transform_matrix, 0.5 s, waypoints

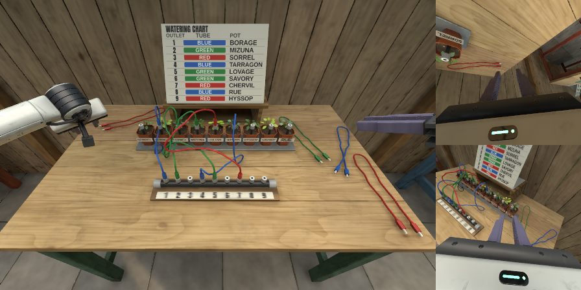R 515 -379 286, 70 45 -56, 54 -84 0, 24. L 629 451 179, 52 49 -70, -67 74 2, 44. Base. Head 0 45. Camera 151 0 576, 70 0 -71, 0 -100 0
right matrix: 0.469 0.541 0.698 0.515 0.304 -0.841 0.447 -0.379 0.829 0.003 -0.559 0.286; gripper: 0.024
left matrix: -0.529 -0.674 0.516 0.629 -0.467 0.739 0.487 0.451 -0.709 0.017 -0.705 0.179; gripper: 0.044
base: 0.000 0.000 0.000
head: 0.001 0.792

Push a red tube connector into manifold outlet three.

right matrix: 0.469 0.541 0.698 0.514 0.304 -0.841 0.448 -0.380 0.829 0.003 -0.559 0.285
left matrix: -0.500 -0.704 0.504 0.629 -0.500 0.710 0.497 0.457 -0.707 -0.003 -0.707 0.174
base: -0.001 0.000 0.000
